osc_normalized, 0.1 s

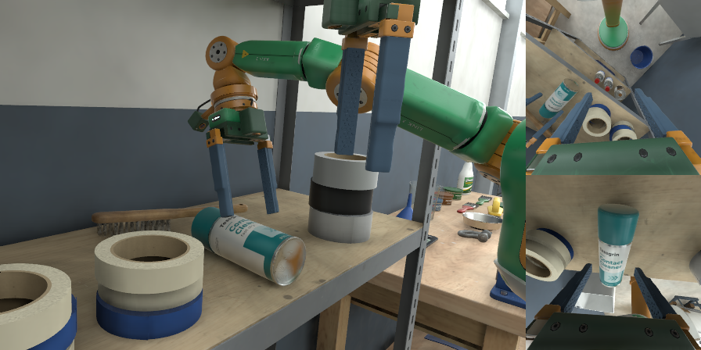R 399 -260 85, -18 36 -91, -77 -63 -10, 80. L 328 -33 204, 0 0 -100, 0 100 0, 80. Camera 453 325 245, -11 -98 -19, -99 10 7

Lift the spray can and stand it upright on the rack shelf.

[0.004, 0.007, -0.054, 0.000, 0.000, 0.000, -0.99, 0.000, 0.000, 0.000, 0.000, 0.000, 0.000, -1.00]
